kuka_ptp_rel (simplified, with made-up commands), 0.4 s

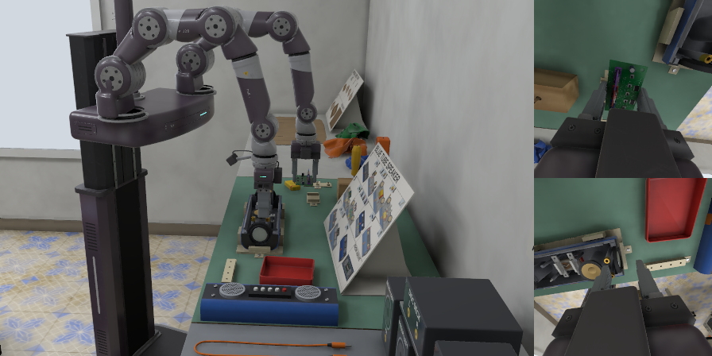R joints -14 40 35 88 -1 17 -5, 428 -96 134, 0 0 -100, 34 -94 1, 46. L joints 15 46 33 91 3 10 -87, 408 282 99, 0 -1 -100, -94 -35 0, 55. Torso joints 854. Base. Camera 966 -1342 697, -37 87 -33, 92 40 1

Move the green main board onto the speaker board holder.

R: PTP_REL {A1 -13.71, A2 -0.41, A3 0.59, A4 0.76, A5 -0.23, A6 -0.76, A7 13.99}
R: GRIP(19.6)
L: PTP_REL {A1 7.66, A2 11.75, A3 -3.09, A4 -11.93, A5 0.15, A6 3.26, A7 -7.81}
L: GRIP(44.8)
